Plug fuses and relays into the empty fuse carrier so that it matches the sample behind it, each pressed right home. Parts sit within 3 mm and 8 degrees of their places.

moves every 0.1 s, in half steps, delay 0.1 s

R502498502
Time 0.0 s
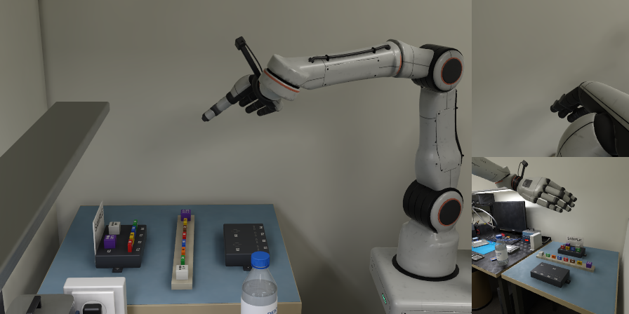C518 R495589616432558545549490587136t521485675i530648677m506649678r482650673l460647646e619560603

hold
Ri501500500m501500500r500485502l500497502
Ri503500500m502500500r501441491l502469509
Rm503500500r502417458l509424494
Ri502501500r503432425l510415454
Rr502471436l506448436
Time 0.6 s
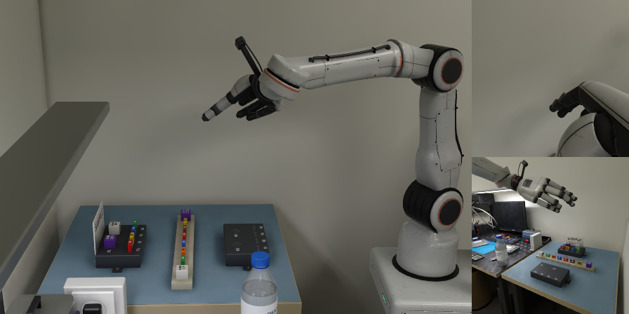C518 R495589617432558545549490587136t521485675i532648677m508649678r483586659l464606654e619560603

Ri501500500l501487452
Rr501500493l500502483
Ri500499500r501500498l501502492
R501504504500494498500t500506502i500494501m500494500
R499512506503486492500t500511501i500490500m500488500
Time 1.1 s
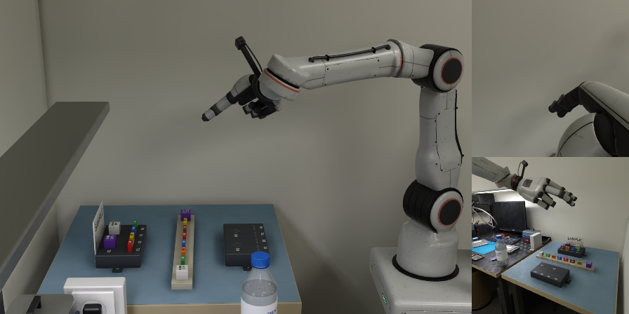C518 R495589616432558544548490587136t521484675i533644679m509649678r486557595l470555586e619560603

R498520512508476487500t500511501i501494499m500488500
R498530514511466481500t500511500m500488500
R498534518511460479500t500511500i500494499m500488500
R496534516509458477500t500512500i500490500m500488500
R496534516509458477500t500511500i500490500m500488500
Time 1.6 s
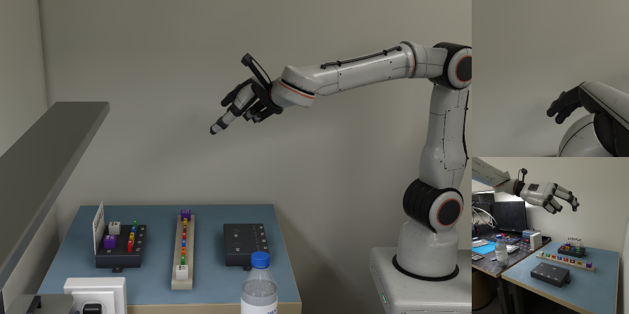C518 R493597619431566529519477595105t522503677i534631678m509628678r486557594l470555585e630560608

R496534516511458479500t500511500i500489500m500488500
R496536516511458479500t500510500i500490500m500488500
R496536516511458477500t500510500i500489500m500488500
R494534515511458477500t500509500i500489500m500488500
R492534515511458477500t500509500i500488500m500488500
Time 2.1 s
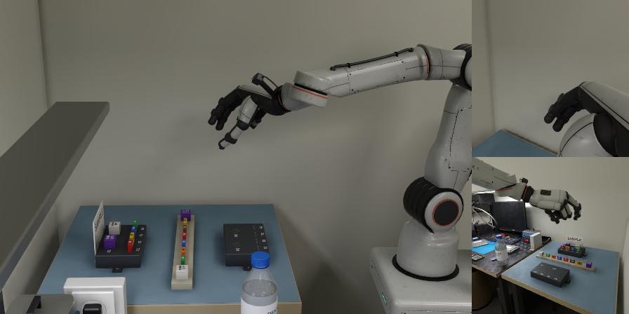C518 R492608622439578510475468591069t522520677i534613678m509609678r486557594l470555585e643561611

R492532515511460479500t500509500i500487500m500495500
R494530513511462481500t500510500i500494500m500496500
R494528511510466483500t500500499r499500499
R494522511508470485500t501510498i499493498m500493498r499501497l500500498
R495520509506474487500t500502500i500498500m500499500r500501500l500501500
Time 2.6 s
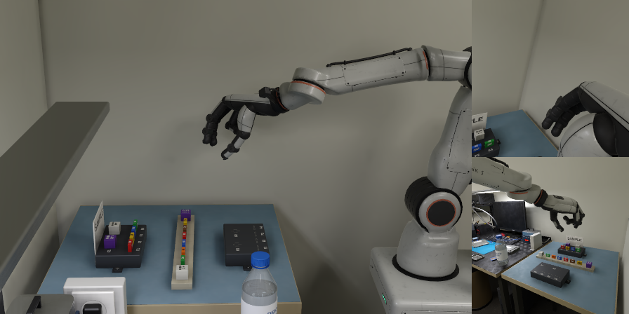C518 R490617624452588499441469574047t522531677i534601678m509599678r486557594l470555585e647562608

R495518509506476489500t500506499i500496499m500497499r500500499l500500499
R495516509507480491500t501515497i499493499m500494498r500500497l500501497
R495516507505480491500t499499500i500502500m500502500r500500501l500500501
R495516505505480491500t499494502r500500502
R495514507505482491500m500506502l501500502
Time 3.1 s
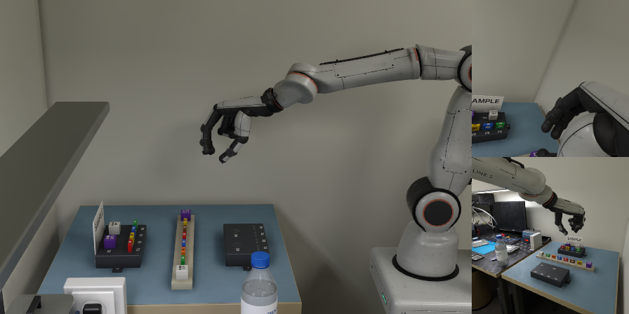C518 R489624626465594495421474555034t522540675i533595677m509595677r486557593l469556583e644561606

R495514507505482491500l501500500
R495516505505482491500
R495516505505482491500
R495516505503482490500
R495518507505480491500
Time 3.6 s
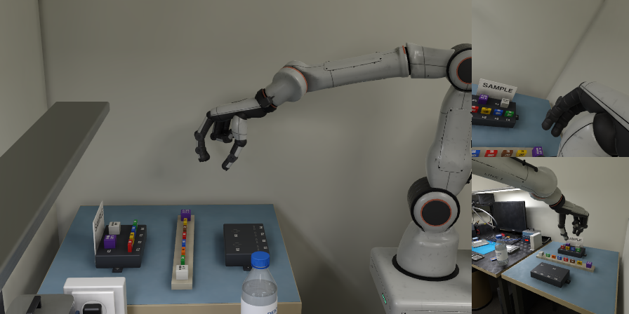C518 R488628627474596494411479541044t521534677i534599678m509599678r486557594l470556584e638560606

R495518507506478489500
R495520505506476489500
R495522505506474487500
R493526507508472485500
R491528509508470483500
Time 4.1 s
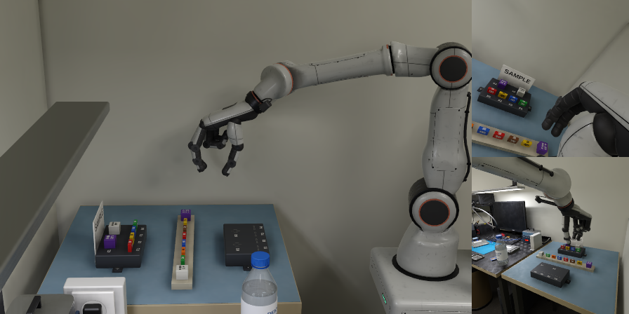C518 R487634629488599496402489516044t521534677i534599678m509599678r486557594l470556584e629560607

R493526507508472485500
R495520505506478489500
R499512504503486492500
hold
hold
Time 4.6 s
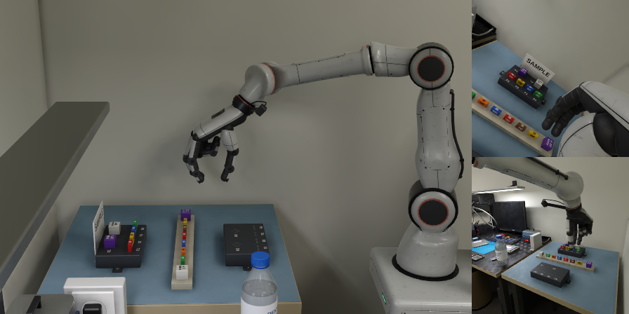C518 R486640631500600500400500495044t521534677i534599678m509599678r486557594l470556584e618560610

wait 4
R502498500
hold
hold
R486518500t500505500i500498500m500497500
R467540502500498500500t500507500i500496500m500495500
R455556504m500495500
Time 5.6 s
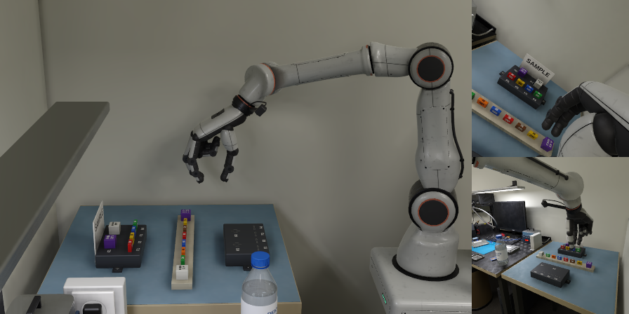C518 R485642631500600500400500496042t521535677i534598678m509598678r486557594l470556584e617561610

R451560503i500496500m500495500
R449564503i500499500m501500500
R451560503499500504500t501507498i500498500m500497499r500500499l500500499
R459548504t500501500m500499500r500500501l500499500
R469538504t500504499m500498499r500500499
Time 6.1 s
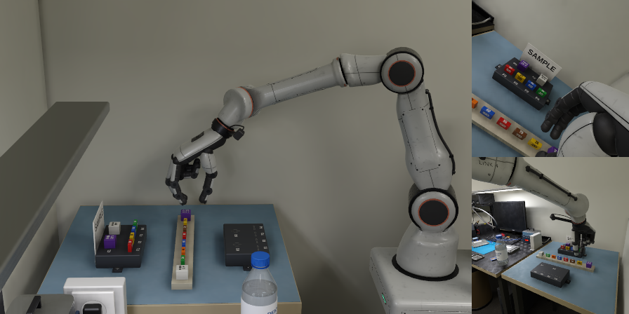C518 R472658631501600499400501495030t521542676i534594678m509593678r486557594l470556584e601564614

R484518502t500509498i499496499m500495499r500501496l500500497
R496504499t500498500i500499500m500500501r499500500l501500500
Rm500502501r500500502
hold
R502502500t500500501i500499501m500497500l500500501
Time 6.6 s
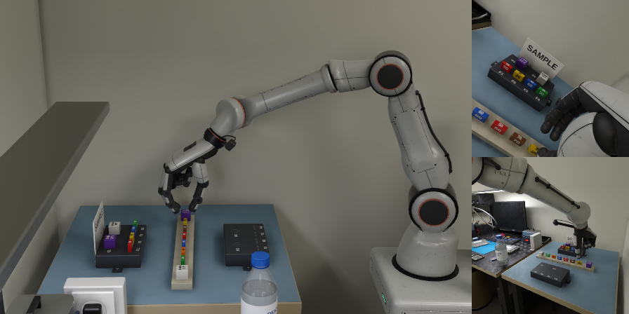C518 R467664632500600499400500495025t522544676i533591678m509590678r486557593l470555584e596566615

R502520500t500504500i500496500m500495500
R504540501i500495500m500495500
R504544501t500504500i500494500m500495500
R502534500t500503500i500495500m500495500
R502518500t500503500i500495500m500495500
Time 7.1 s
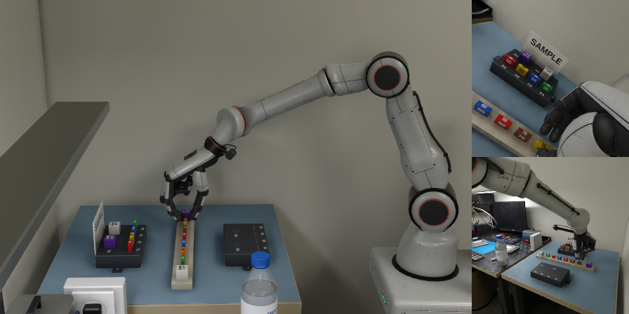C518 R468671632500600499400500495018t522546676i533586678m509585678r486557594l470555585e594567616

R502508500t500504500i500495500m500495500
Ri500495500m500495500
Rt500504500i500494500m500494500
Rt499499500i500494500m500499500
Rt500504499i500498499m500498499r500500499l500500499
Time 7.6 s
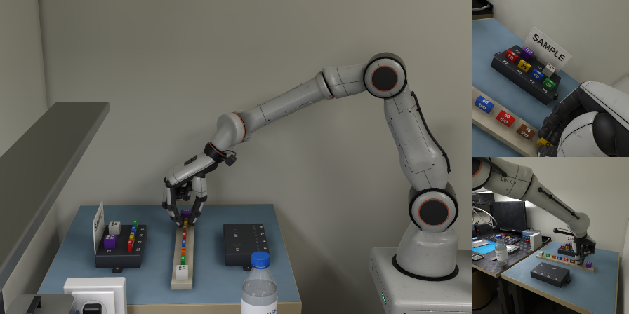C518 R467674632499600499400499495007t522550677i534579679m509578679r486557594l470555585e593568616

Rt501512496i499497498m499495497r500500496l501501497
Rt502519494i498495497m499492496l501501496
R502494498t502518494i498493497r500500496l501501496
R504470499i498491497m500491496r500500496l501501496
R508444497r500500496
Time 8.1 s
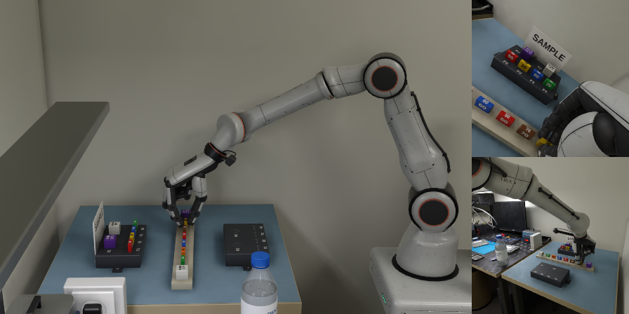C518 R467674632499600499400499495004t522553676i533578678m509578678r486557590l470556581e593568616

R526428485r500501496l501501497
R549428470r500501496l500501497
R573448456
R588478448r499501496l500501497
R595496444
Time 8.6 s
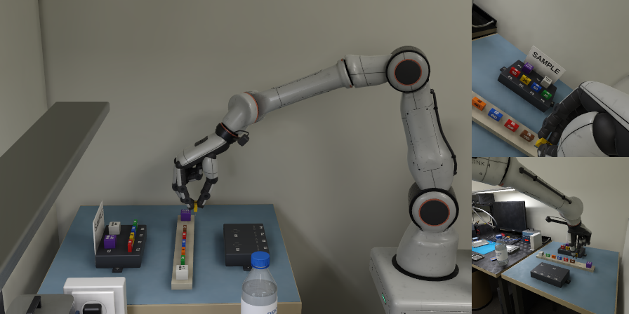C518 R477658626499600500400499495004t522553676i533578678m510577678r486558584l470558576e608562612

R597500443r499501497l500501498
R597500443500502498500
R595502442r500502498l500501499
R593506444
R586514449
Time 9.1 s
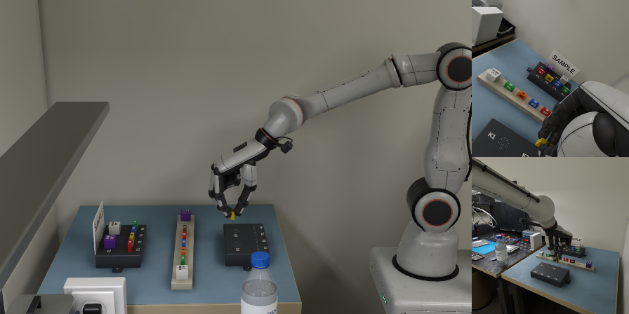C518 R502657610498600500400498496004t522553676i533578678m510577678r486559580l469559573e635560607

R557528466
R529538482
R509528493496500497500
hold
hold
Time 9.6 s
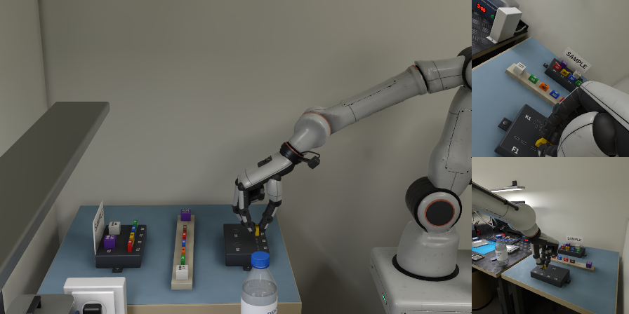C518 R516663602498600500400498496004t522553676i533578678m510577678r486560579l469560572e646562607

R500500500500500498500
hold
hold
R501504504500496500500
R501510504500494500500
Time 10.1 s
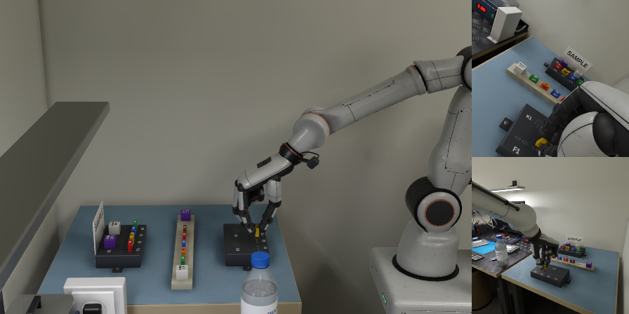C518 R516664602499600500400499496004t522553676i533578678m510577678r486560579l469560572e646561607

R501514504500496500500
R502516502
hold
R502506500
Rm499490495
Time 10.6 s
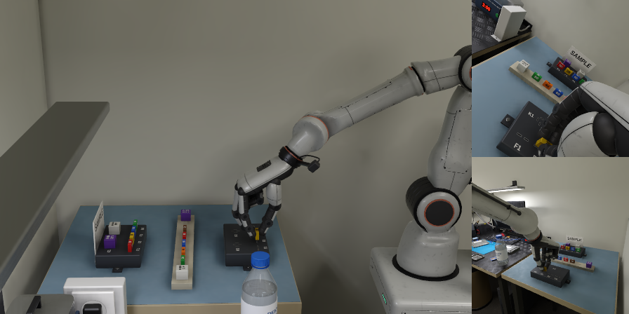C518 R516666602499600500400499493004t522553676i533578678m510577678r486560579l469560572e644561607

hold
R502506500t502520493i498490496m498489494
R502518500t504530488i497484493m498484491r500501500
R502530502t504532487m498483491
R504536503
R506540501t503532487m499484492
